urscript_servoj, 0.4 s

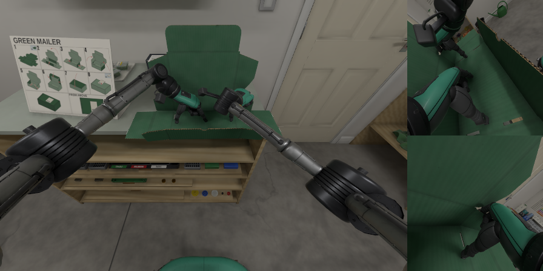R joints 58 16 -53 79 -11 -85 75, 673 -140 899, 35 -20 -92, 77 -50 40, 71, tips 15 -12 123, 17 103 125, 6 44 74, -10 40 66, -21 39 60. L joints 75 16 -58 49 89 -75 -63, 618 54 872, 1 0 -100, -9 100 0, 74, tips 14 14 121, 15 -106 123, 6 -44 74, -10 -41 66, -22 -39 60. Torso joints 239. Base. Head 0 39. Camera 135 1 1292, 69 1 -72, 1 -100 0
servoj([1.0037, 0.2819, -0.9236, 1.3850, -0.1965, -1.4883, 1.3057]) # right
rq_move(68) # right
set_thumb([0.015, -0.012, 0.123]) # right
set_index([0.017, 0.103, 0.125]) # right
set_middle([0.006, 0.044, 0.074]) # right
set_ring([-0.010, 0.040, 0.066]) # right
set_little([-0.021, 0.039, 0.060]) # right
servoj([1.3070, 0.2814, -1.0124, 0.8516, 1.5612, -1.3013, -1.0941]) # left
rq_move(58) # left
set_thumb([0.014, 0.014, 0.121]) # left
set_index([0.015, -0.106, 0.123]) # left
set_middle([0.006, -0.044, 0.074]) # left
set_ring([-0.010, -0.041, 0.066]) # left
set_little([-0.022, -0.039, 0.060]) # left
set_torso([0.239])
set_base([0.000, 0.000, 0.0000])
set_head([0.0076, 0.6858])

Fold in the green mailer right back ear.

servoj([0.9976, 0.2679, -0.9348, 1.3311, -0.1929, -1.4547, 1.3077]) # right
rq_move(78) # right
set_thumb([0.016, -0.013, 0.123]) # right
set_index([0.015, 0.099, 0.126]) # right
servoj([1.3039, 0.2483, -1.0196, 0.7791, 1.5614, -1.3009, -1.1390]) # left
rq_move(97) # left
set_thumb([0.016, 0.008, 0.123]) # left
set_index([0.017, -0.097, 0.127]) # left
set_little([-0.022, -0.039, 0.059]) # left
set_torso([0.237])
set_base([0.000, 0.000, 0.0002])
